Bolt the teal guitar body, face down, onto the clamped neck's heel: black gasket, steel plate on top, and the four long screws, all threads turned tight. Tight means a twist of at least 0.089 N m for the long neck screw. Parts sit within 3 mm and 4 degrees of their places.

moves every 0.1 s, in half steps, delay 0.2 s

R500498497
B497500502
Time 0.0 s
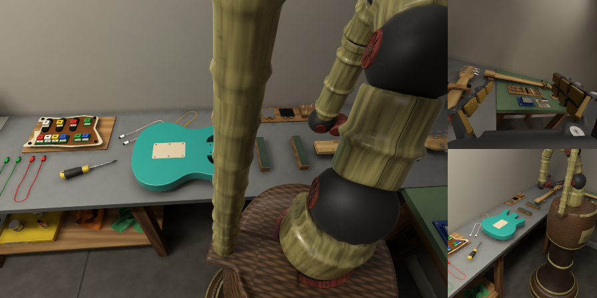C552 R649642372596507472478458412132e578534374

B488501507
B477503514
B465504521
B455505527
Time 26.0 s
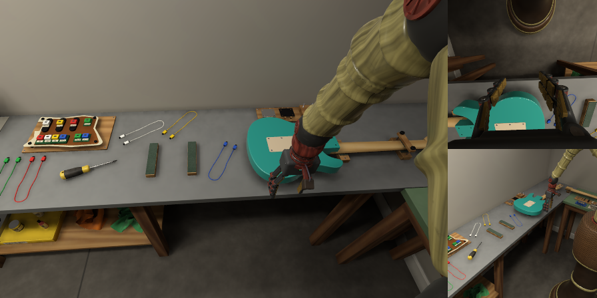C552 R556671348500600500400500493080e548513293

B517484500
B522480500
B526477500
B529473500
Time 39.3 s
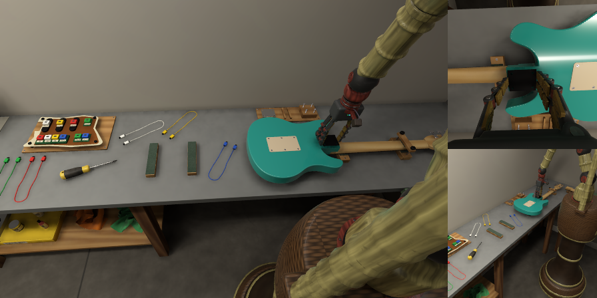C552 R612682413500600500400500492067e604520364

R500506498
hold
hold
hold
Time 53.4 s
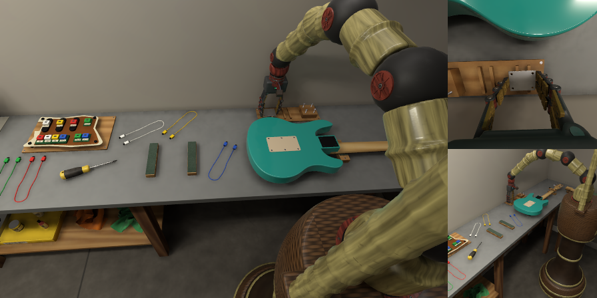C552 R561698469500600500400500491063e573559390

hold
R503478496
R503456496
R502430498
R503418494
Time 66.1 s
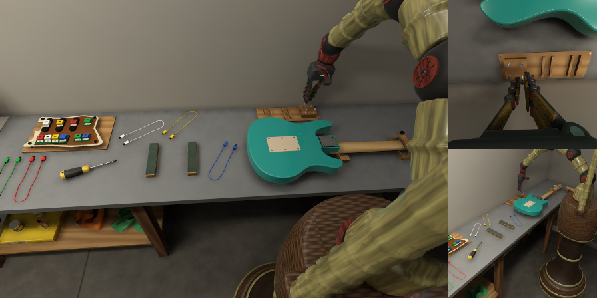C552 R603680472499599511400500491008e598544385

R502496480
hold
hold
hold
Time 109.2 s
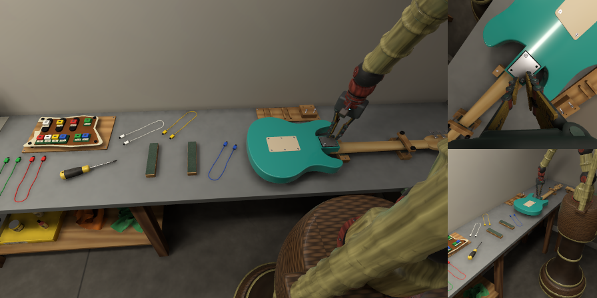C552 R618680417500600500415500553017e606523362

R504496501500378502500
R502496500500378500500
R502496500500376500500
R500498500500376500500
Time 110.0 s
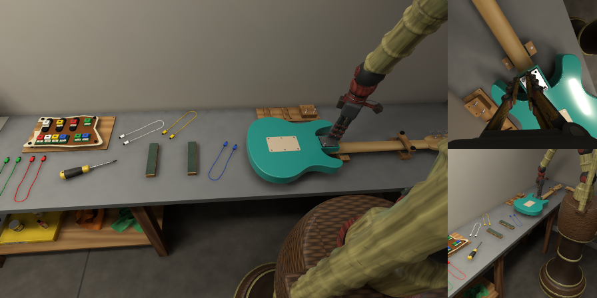C552 R619680418500600500457500410017e607523362

R499502504502378500500
R497504504502378500500
R497504504500386500483
R498502502500428500500
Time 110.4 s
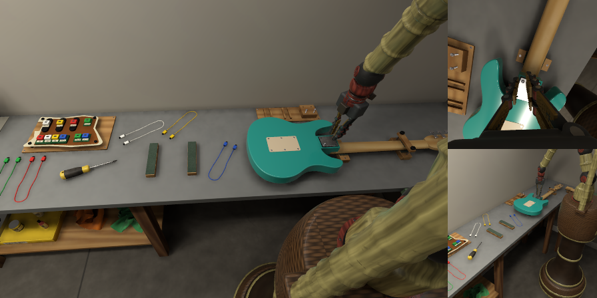C552 R619681419500600500553500415017e607524363

R500498500500472500500
hold
hold
R498496498
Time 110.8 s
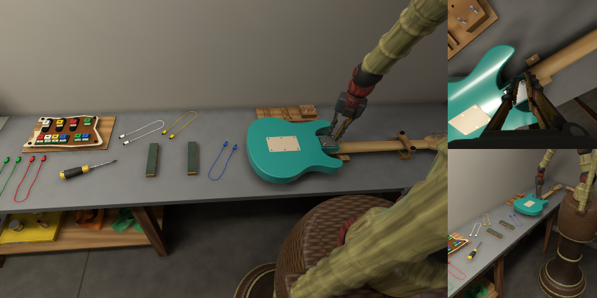C552 R619682420500600500590500456015e607525364

hold
hold
hold
hold
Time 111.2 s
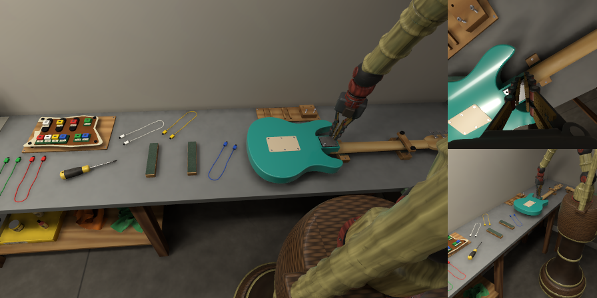C552 R619682419500600500590500456008e607525364

R501496496500548500500
R503496494500596500500
R503496494500618500500
R502496492500618500500
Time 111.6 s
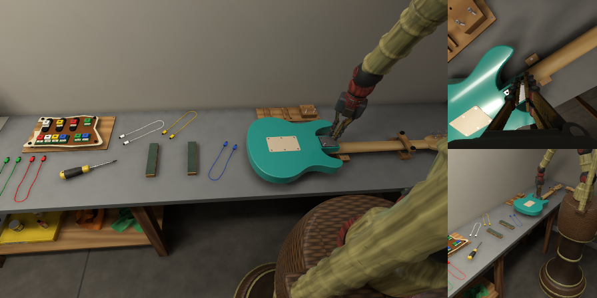C552 R619682419500600500584500445007e607525364

R499496494500618500500
R497496493500618500500
R497496493500620500500
R495496495500620500500
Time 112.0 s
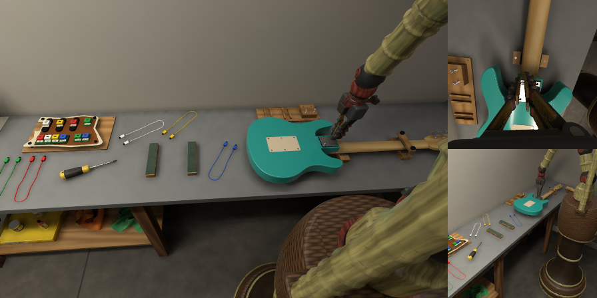C552 R620682418500600500523500403007e608524363

R495496495500618500500
R493496497500618500500
R492496498500618500500
R492496498500618500500
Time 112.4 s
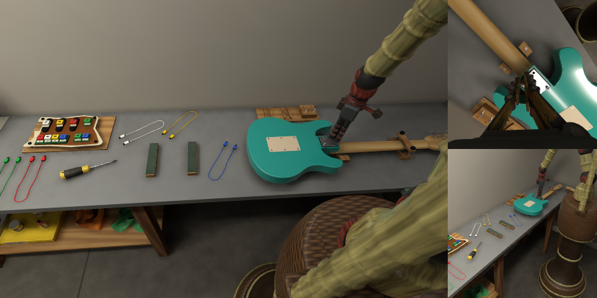C552 R620682416500600500432500426007e607524363

R494496501502618500500
R493496503502618500500
R493494503502618500500
R495494505502618500500
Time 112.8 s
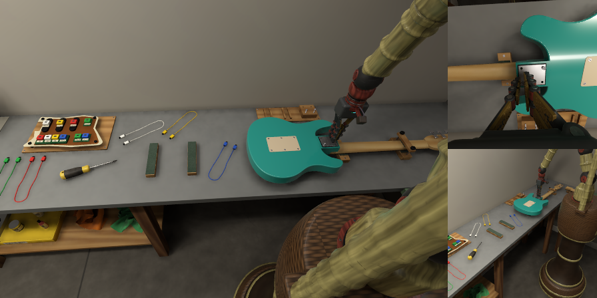C552 R618682416500600500400500493007e606524363

R495494505502620500500
R497494506500618500500
R499494506500618500500
R501494506500618498500
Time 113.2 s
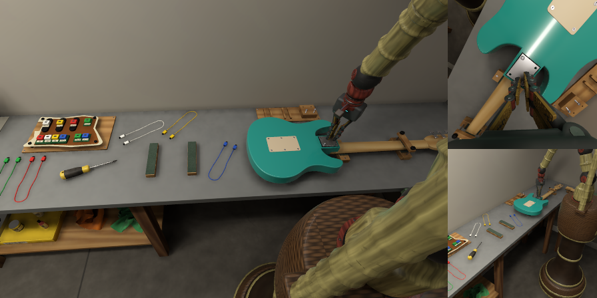C552 R617682416500600500438500579007e606524363

R501494506500618498500
R503494505502618498500
R503494505502618498500
R506494503500618500500
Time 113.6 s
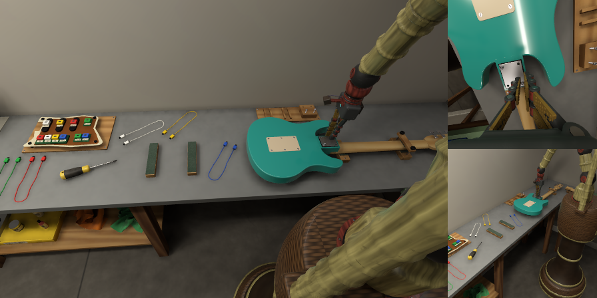C552 R616682418500600499520501598007e606524364

R506496503500620500500
R506496501500612498500
R502496500500570498500
R500496500500526500500
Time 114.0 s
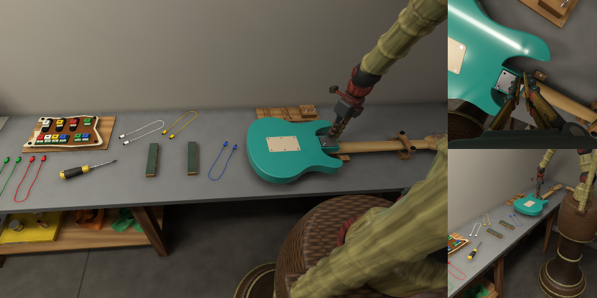C552 R617682419499600500582501557008e606525364

hold
hold
R498496498500500500510
hold
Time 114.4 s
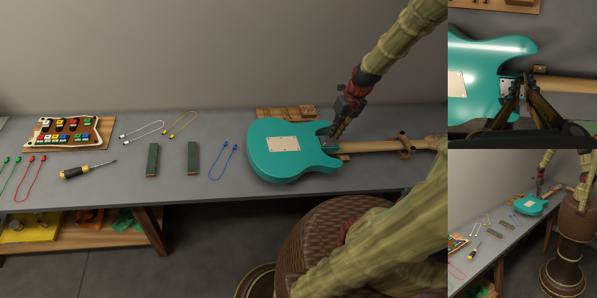C552 R618682419500600500598500519007e606525364

hold
hold
hold
hold
R500494498500492500500
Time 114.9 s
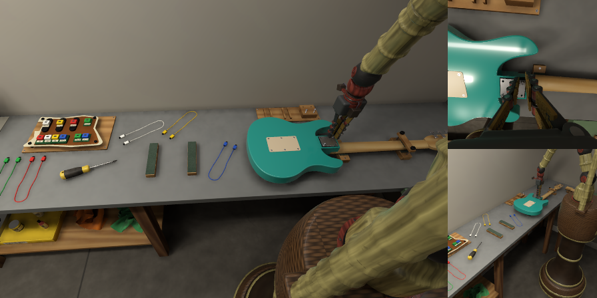C552 R618682420500600500598500519017e606525364

R499482494500452500500
R498470491502408500500
R498476491502384500500
R498490491500380500500
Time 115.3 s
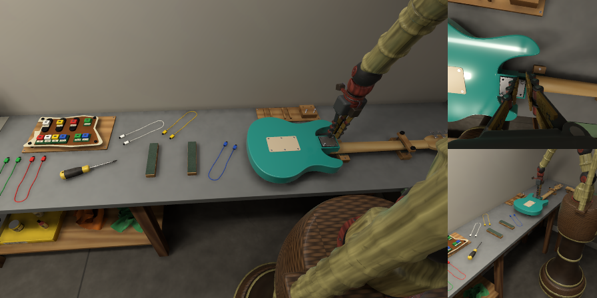C552 R618681419500600500595500532018e606524363

R497498493500380500500
R497498495500380500500
R494496489500380500500
R491496484500380500500
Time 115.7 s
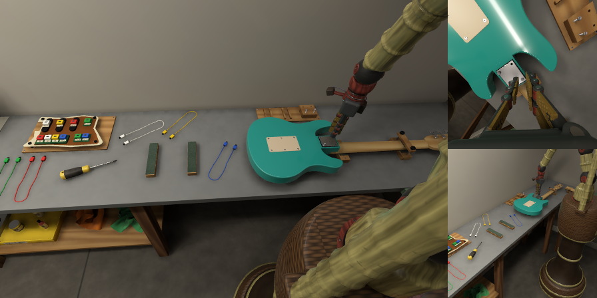C552 R617678418500600501537500593018e606521361

R487496481500382500500
R484498479500382500500
R482498476500380500500
R480496476500380500500
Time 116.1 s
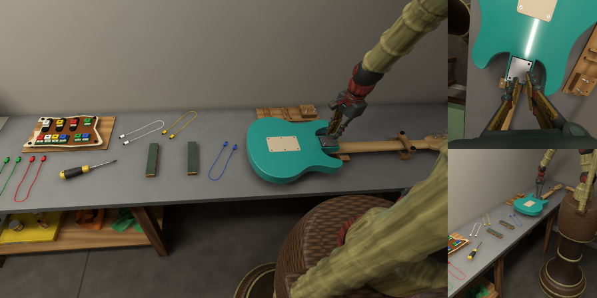C552 R616678416500600500462500592018e605520360

R480496476500380500500
R482496478500380502500
R483496482500380502500
R485498483500380500500
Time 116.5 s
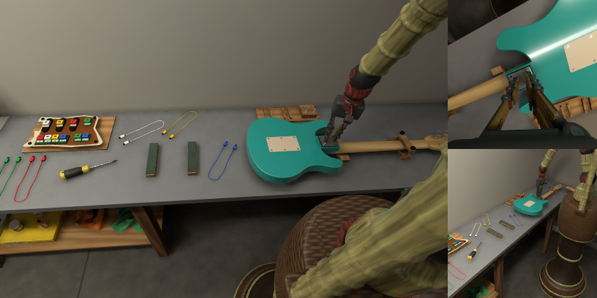C552 R611678411500600501402500519018e602519358

R487498485500380500500
R490498490500382500500
R495496495500382500500
R498498498500380500500
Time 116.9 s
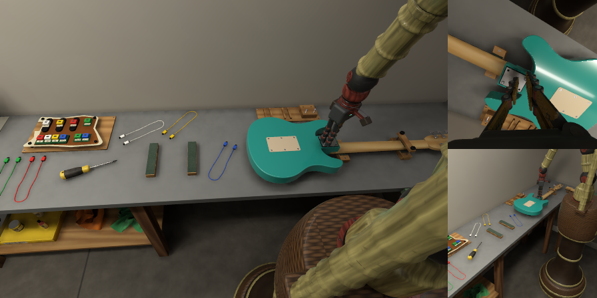C552 R608678408500600500423500436018e601518357

R500500500500380500500
R500504502500380500500
R501504504500380500500
R499504504500380502500
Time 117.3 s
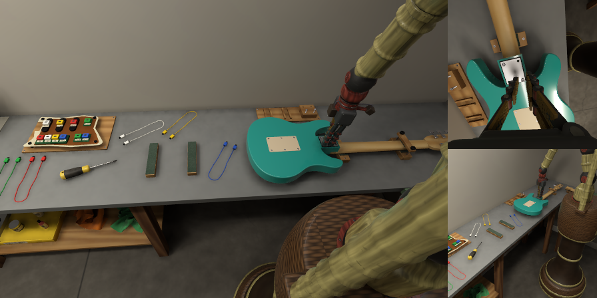C552 R607678407500600500499500400018e600518357

R498504502502380502500
R498506502502388500483
R498502500500430500500
R498498500500474500500
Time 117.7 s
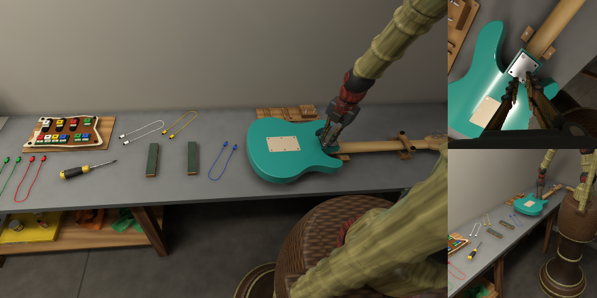C552 R607680409500600500577500436018e600519358

hold
hold
hold
hold
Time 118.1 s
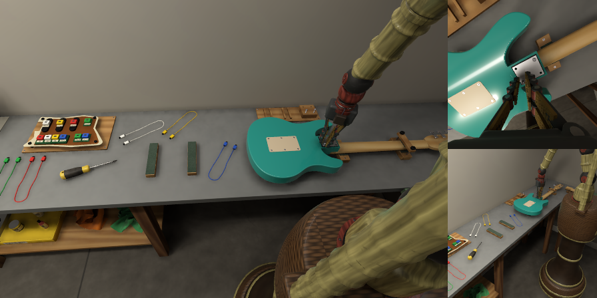C552 R607681409500600500593500463011e600520359

hold
hold
hold
R501496496500550500500
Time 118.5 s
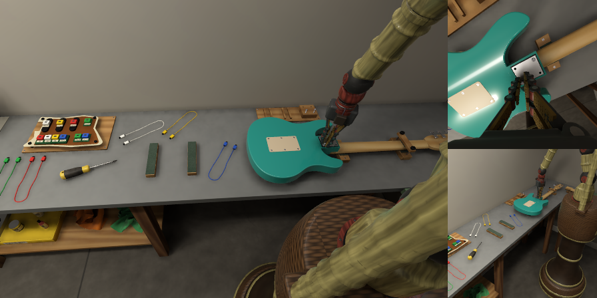C552 R607681409500600500593500463008e600520359

R503496494500600500500
R503496494500622500500
R503496493500624500500
R502496492500624500500
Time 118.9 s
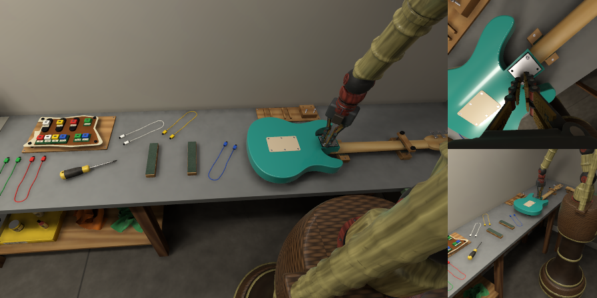C552 R607681409500600500582500442007e600520359

R500496492500624500500
R497496493498622500500
R497496493498622500500
R495496493500622500500
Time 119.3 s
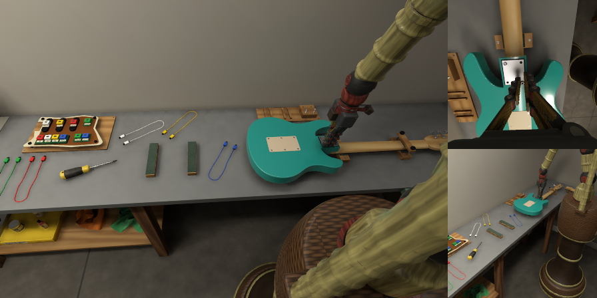C552 R608681407500600501494501400007e601519358

R495496495500624500500
R494496497500622500500
R494496497500622500500
R494496499500622500500
